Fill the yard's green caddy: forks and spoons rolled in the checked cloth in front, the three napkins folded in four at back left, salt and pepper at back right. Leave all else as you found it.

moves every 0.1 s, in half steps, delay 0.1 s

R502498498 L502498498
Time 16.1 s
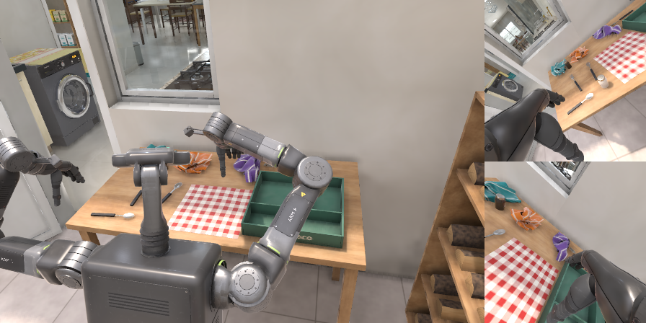C533 R478658497500600500520500598096t515488623i521606624m504606625r487607622l472604602e540635437 L356652461500600500480500402096t515512623i521394624m504394625r487393622l472396602e306664418

hold
L502498500
L502498504
L505500508
L505502512
L507504513500500498500
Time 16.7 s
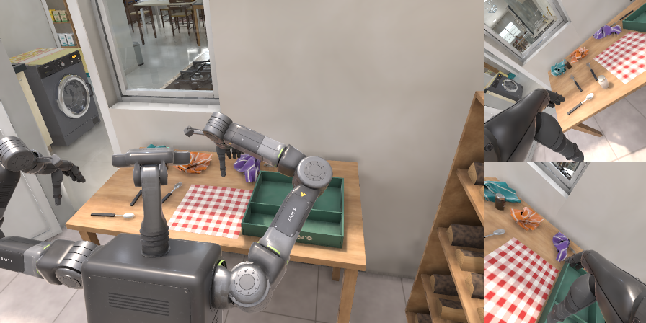C533 R478658497500600500520500598096t515488623i521606624m504606625r487607622l472604602e540635437 L356652462500600500480500402096t515512623i521394624m504394625r487393622l472396602e306664418

L507506517
L508506521500502498500
L506508526500502498500
L509510529
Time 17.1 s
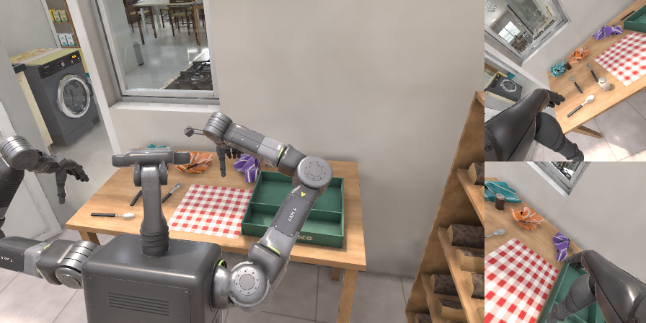C533 R478658497500600500520500598096t515488623i521606624m504606625r487607622l472604602e540635437 L357654466501600499479500402096t515512623i521394624m504394625r487393622l472396602e306664418

L509514531500500498500
L509516535
L507518536
L505520538
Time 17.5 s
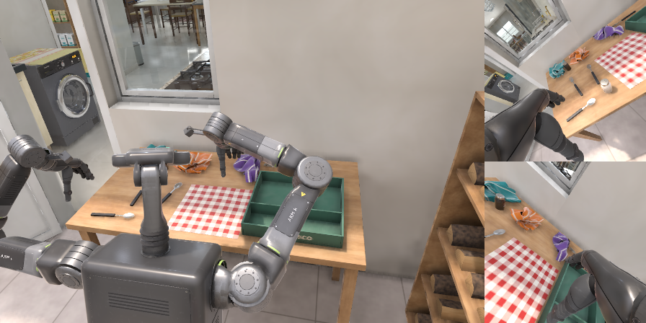C533 R478658497500600500520500598096t515488623i521606624m504606625r487607622l472604602e540635437 L358657473503600499479499402096t515512623i521394624m504394625r487393622l472396602e306663419

L505520538502500498500
L505524540
L503526538
L501530538
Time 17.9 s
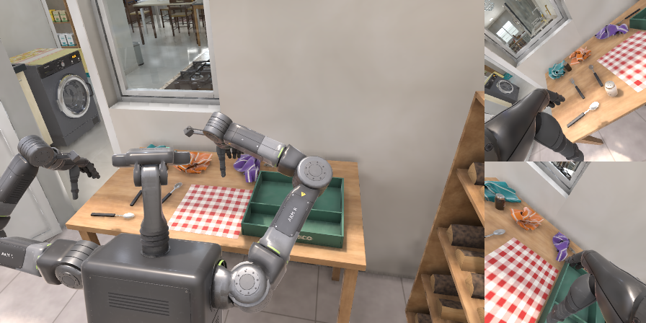C533 R478658497500600500520500598096t515488623i521606624m504606625r487607622l472604602e540635437 L359661480503600499479500402096t515512623i521394624m504394625r487393622l472396602e307664419

L501530536
L499532536500498500500
L499532534
L497532534502498502500
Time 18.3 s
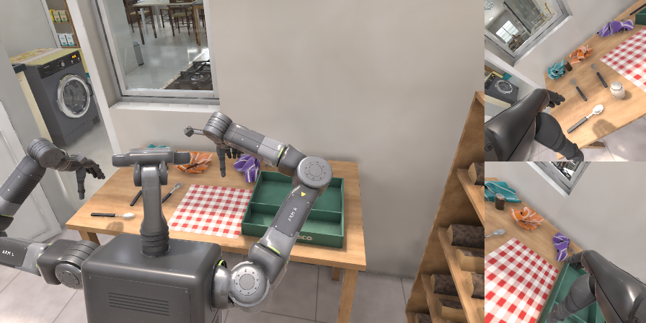C533 R478658497500600500520500598096t515488623i521606624m504606625r487607622l472604602e540635437 L359668488503600499479499402096t515512623i521394624m504394625r487393622l472396602e307664419

L497532530
L496532528502500502500
L496532524
L496530522502500502500
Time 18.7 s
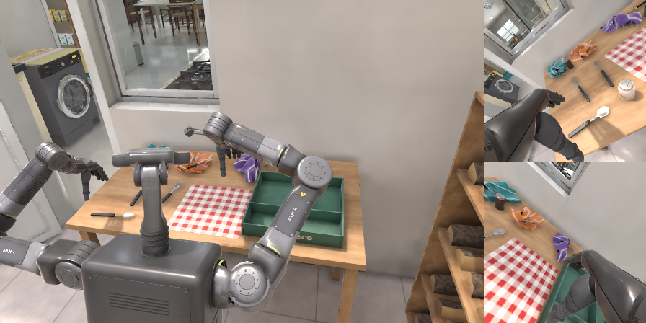C533 R478658497500600500520500598096t515488623i521606624m504606625r487607622l472604602e540635437 L358675495503600499480500402096t515512623i521394624m504394625r487393622l472396602e307665420

L494528521e500498498
L495526516500500504500
L495522514
L497522510
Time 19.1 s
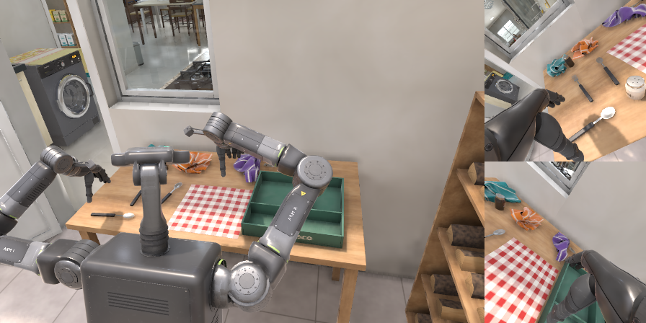C533 R478658497500600500520500598096t515488623i521606624m504606625r487607622l472604602e540634437 L357680499501600499480500402096t515512623i521394624m504394625r487393622l472396602e307665419

L497518510
L497512506
L498508504502500502500
hold
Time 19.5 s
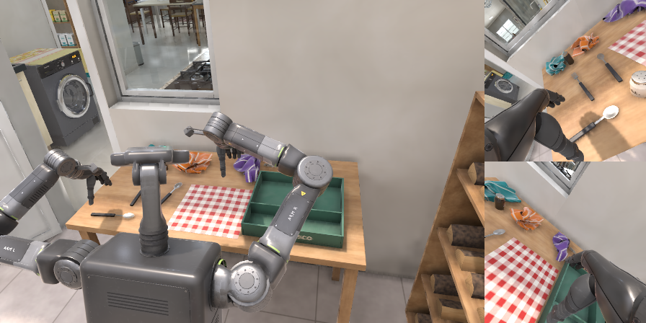C533 R478658497500600500520500598096t515488623i521606624m504606625r487607622l472604602e540634437 L355685501501600499480499402096t515512623i521394624m504394625r487393622l472396602e307665419

hold
hold
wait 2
L502494496
hold
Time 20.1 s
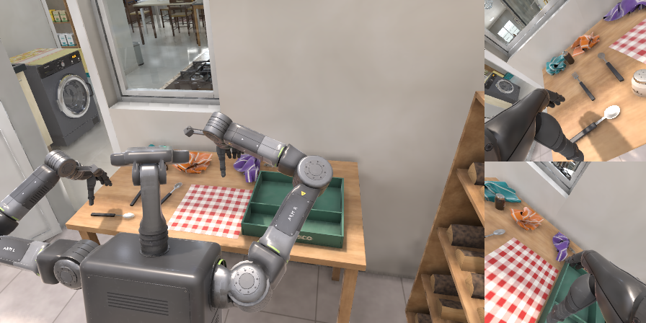C533 R478658497500600500520500598096t515488623i521606624m504606625r487607622l472604602e540634437 L355685502500600500480500402096t515512623i521394624m504394625r487393622l472396602e307666419

hold
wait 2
R500498496500500502500
R498500494499502506500
R493502493497504512500e506500496
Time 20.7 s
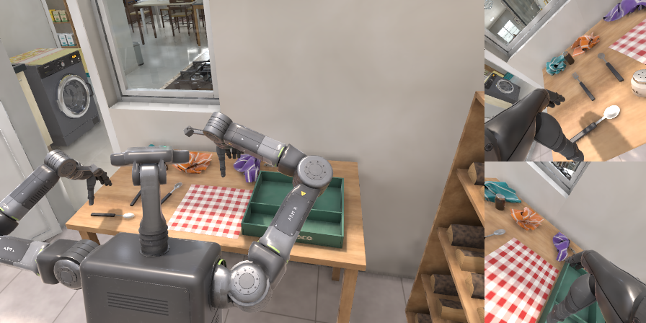C533 R478658497499600500520500598096t515488623i521606624m504606625r487607622l472604602e540634437 L356685502500600500480500402096t515512623i521394624m504394625r487393622l472396602e307666419

R489506493494506519500e506500496
R485506489492510525500e505496494
R481508488488514529500e506500496
R477506484487516535500e511504493
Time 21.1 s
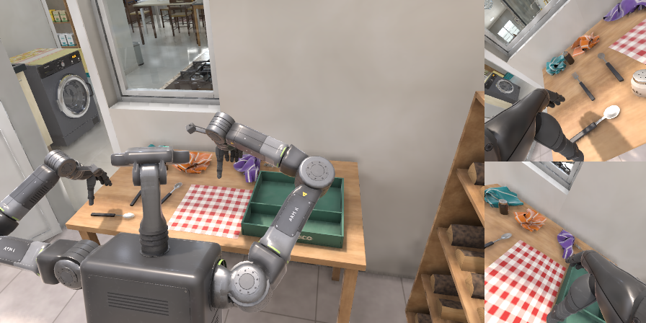C533 R474660495484599495526509596096t515488623i521606624m504606625r487607622l472604602e542634436 L356685502500600500480500402096t515512623i521394624m504394625r487393622l472396602e307666419

R472504482484520544500e515506491
R470502480478524548500e515502489
R468496479474528554500e517502487
R466490477469532559500e519502484
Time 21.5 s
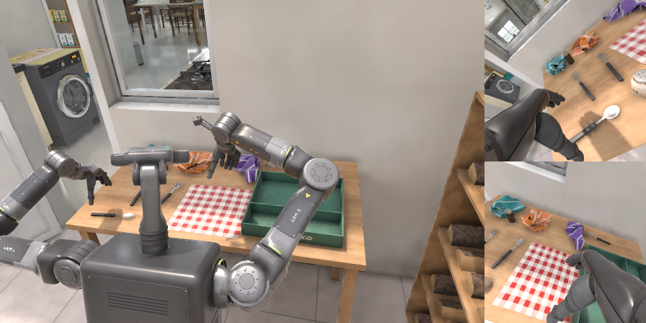C533 R468660492458590488533528590096t515488623i521606624m504606625r487607622l472604602e544634434 L356685502500600500480500402096t515512623i521394624m504394625r487393622l472396602e307666419

R464484477463538563500e521506484
R464472479458542568500e519504484
R466462483452548570500e522504480
R473452486446552573500e520502480
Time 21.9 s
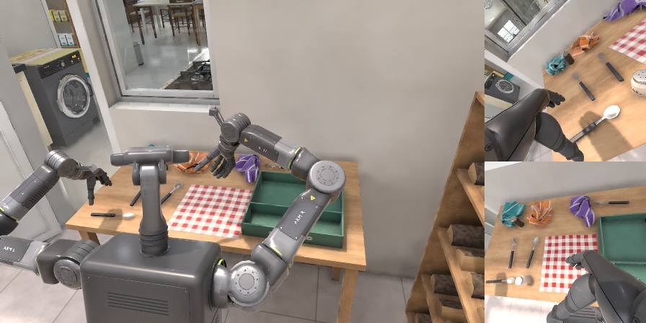C533 R458655488417554485533568565096t515488623i521606624m504606625r487607622l472604602e549635430 L356685502500600500480500402096t515512623i521394624m504394625r487393622l472396602e307665419

R479442492438556575500e522500476
R488434501430558578500e526504474
R499426510423560583500e526506474
R514420519415560585500e526508474
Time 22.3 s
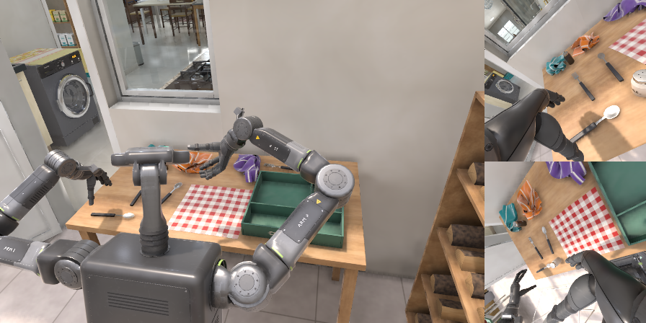C533 R454641489400504509505598517096t515488623i521606624m504606625r487607622l472604602e553635425 L356685502500600500480500402096t515512623i521394624m504394625r487393622l472396602e307665419

R529420530409560586500e526508472
R544418540401558589500e524510474
R556420547395556593500e524512474
R571426554392552599500e524514474
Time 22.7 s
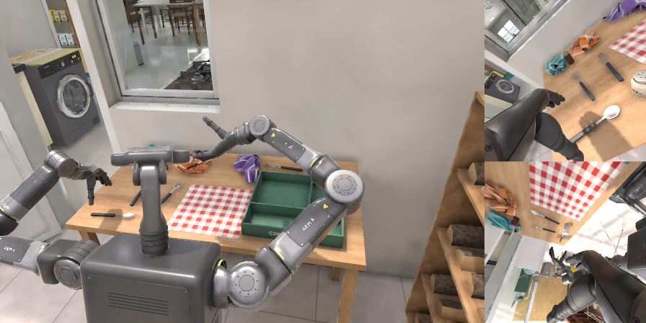C533 R462625498422471555447578466096t515488623i521606624m504606625r487607622l472604602e558636420 L356685502500600500480500402096t515512623i521394624m504394625r487393622l472396602e307666419

R583432559390548604500e522506470
R594442562392544605500
R602452568391542612500
R608466571395540615500
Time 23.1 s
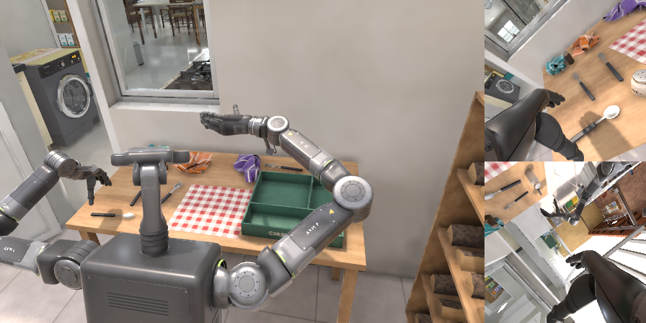C533 R480614512463487592408493461096t515488623i521606624m504606625r487607622l472604602e562637415 L356685501500600500480500402096t515512623i521394624m504394625r487393622l472396602e307666419

R617480572400540619500
R616498570407542614500
R614512569415546608500
R605526559426548593500e497502508
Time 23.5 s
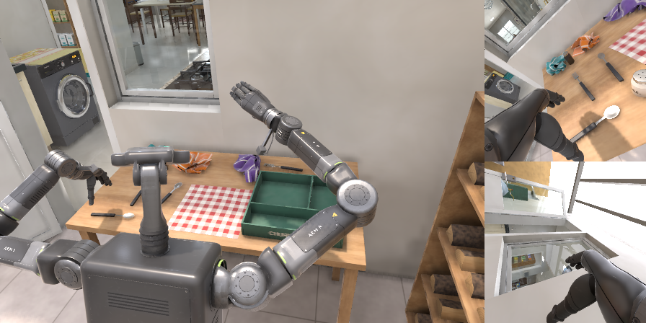C533 R503614527483530594441421515096t515488623i521606624m504606625r487607622l472604602e563638413 L356685502500600500480500402096t515512623i521394624m504394625r487393622l472396602e307666419

R593538550436548574500e493506517
R584550541443546557500e492508521
R573556534447544541500e488508525
R564560525450542528500e485508531
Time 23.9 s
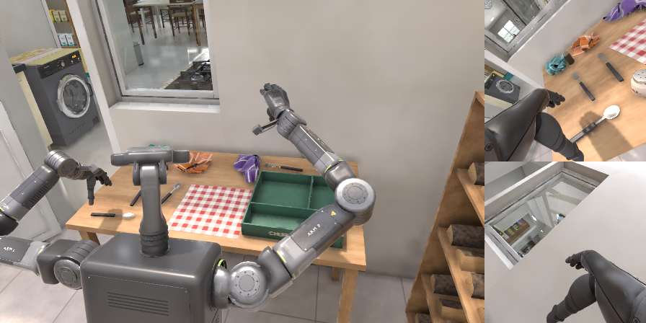C533 R520625535491561579488421560096t515488623i521606624m504606625r487607622l472604602e562639416 L356685502500600500480500402096t515512623i521394624m504394625r487393622l472396602e307666419

R553562514451536518500e483508534
R544562502453532510500e483508532
R536562493454526506500e484510529
R527560488456520502500e481512532
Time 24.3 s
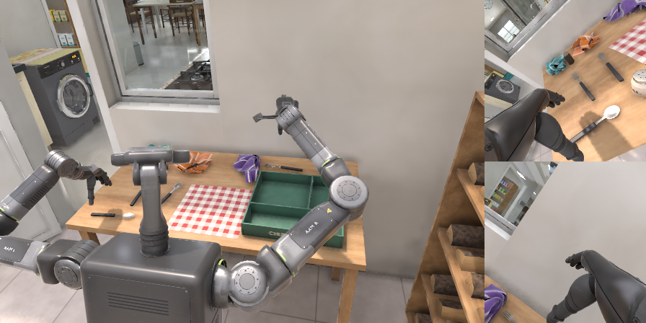C533 R529638536499582557510444582096t515488623i521606624m504606625r487607622l472604602e559640421 L356685502500600500480500402096t515512623i521394624m504394625r487393622l472396602e307666419

R521558482456516502500e482508528
R514554477456512502500e480508530
R510548473460510501500e482510528
R506544471462506501500e484510523
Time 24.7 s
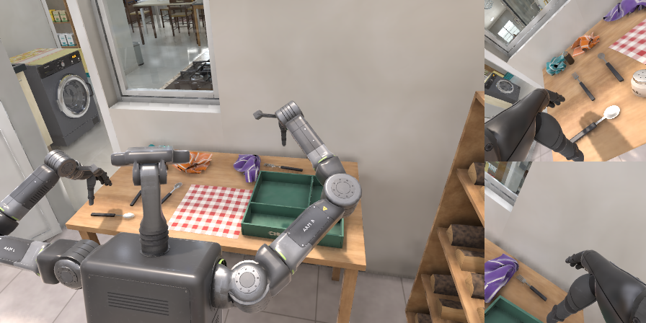C533 R532648532502594534518466592096t515488623i521606624m504606625r487607622l472604602e557642425 L356685502500600500480500402096t515512623i521394624m504394625r487393622l472396602e307666419

R504540472466504501500e486510521
R502534472470502503500e488508519
R500530474472500502500e487506517
R498520476478500502500e489506515
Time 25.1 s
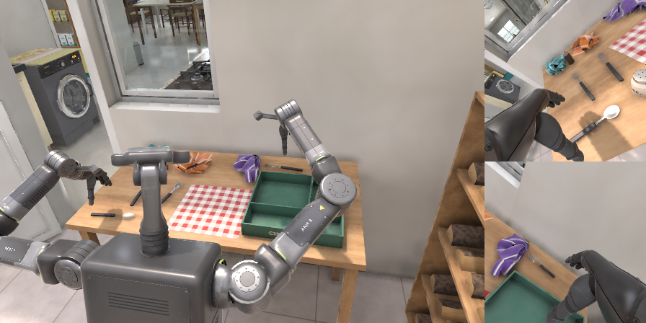C533 R533657526501599511521489597096t515488623i521606624m504606625r487607622l472604602e554644429 L356685502500600500480500402096t515512623i521394624m504394625r487393622l472396602e307666419

R498514478482500502500
R499512484486500501500
R499508490490500501500
hold
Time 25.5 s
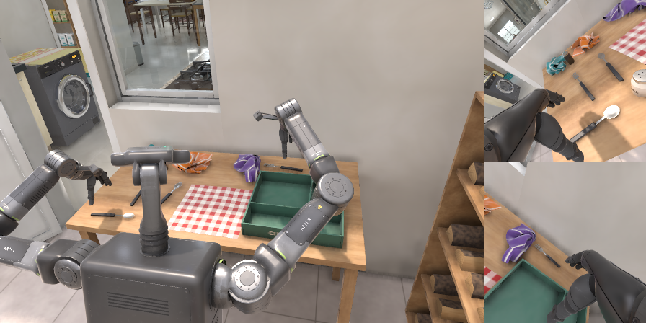C533 R532660523500600500520500598096t515488623i521606624m504606625r487607622l472604602e552644431 L356685501500600500480500402096t515512623i521394624m504394625r487393622l472396602e307666419

R502500496
hold
R502498496
hold
Lt500498501i500502501m500503500r500503500l500502501
L502500498t500492501i500508501m500508500r500509500l500506503
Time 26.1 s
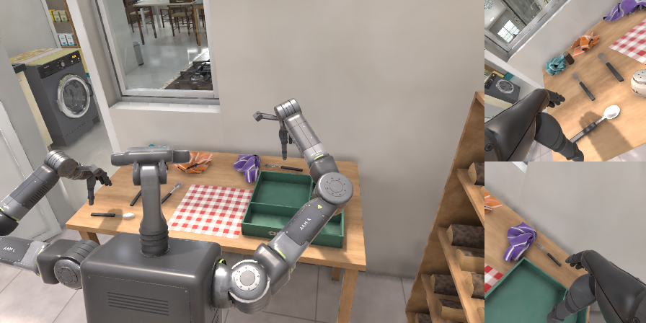C533 R532660522500600500520500598096t515488623i521606624m504606625r487607622l472604602e553644431 L356685502500600500480500402096t515512623i521395624m504394625r487394622l472396603e307666419

L502504498t500489501i500511501m500512500r500512500l500508504
L502508496500498500500t500488500i500513500m500512500r500512500
L502510496t500488500i500511500m500512500r500512500l501505502
L504512496t500488500i500512500m500512500r500512500l501507503
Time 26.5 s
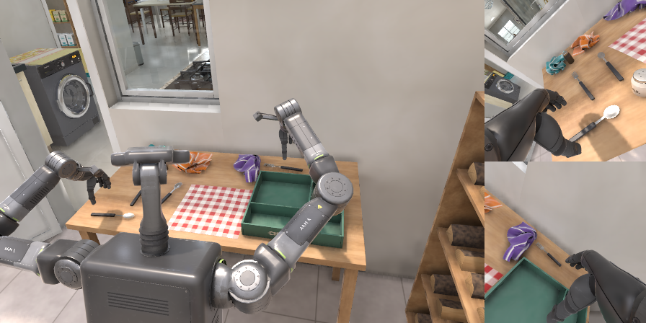C533 R532660522500600500520500598096t515488623i521606624m504606625r487607622l472604602e553644431 L356686501500600500481500402073t515497624i521410625m504409625r488409622l472404607e306667419

L504514498500498500500t500486500i500512500m500512500r500512500l500511503
L504514498t500487500i500511500m500512500r500512500l500515502
L502516498500498500500t500489500i500511500m500512500r500511500l500513500
L502518496t500493500i500505500m500505500r500505500l500510499
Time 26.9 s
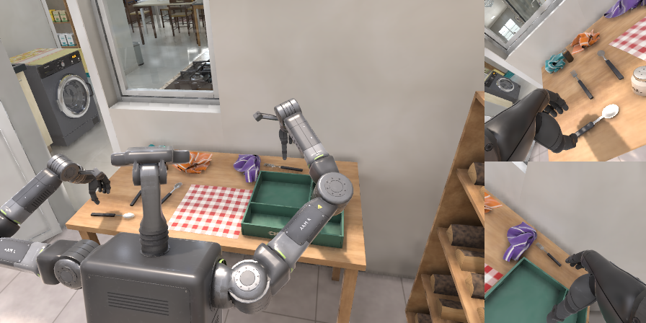C533 R532660522500600500521500598096t515488623i521606624m504606625r487607622l472604602e553644431 L356690501500600500482500402042t515482624i521424626m504424625r488424622l473421609e306668419

L502520496500498500500t500498500i500504500m500504500r500504500l500504500
L504520496t500498500m500502500l500503500
L504518498500498500500t500496499i500505499m500503499
L504520498500498500500t500499500i500501500m500501500
